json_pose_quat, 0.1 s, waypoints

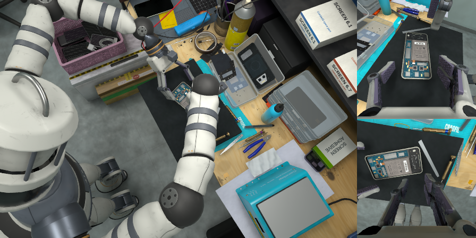R 478 23 100, 0 0 -100, 20 -98 0, 36. L 478 150 60, 20 -74 -64, -92 -36 12, 94. Camera 313 -166 928, 12 24 -96, 89 -45 0
{"right": {"position": [0.478, 0.023, 0.100], "rotation": [0.001, -0.995, -0.101, -0.001], "gripper": 0.036}, "left": {"position": [0.478, 0.150, 0.060], "rotation": [0.282, 0.763, -0.490, 0.314], "gripper": 0.094}}

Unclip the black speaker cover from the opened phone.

{"right": {"position": [0.478, 0.022, 0.101], "rotation": [0.002, -0.995, -0.100, -0.002]}, "left": {"position": [0.482, 0.137, 0.044], "rotation": [0.283, 0.761, -0.488, 0.322]}}
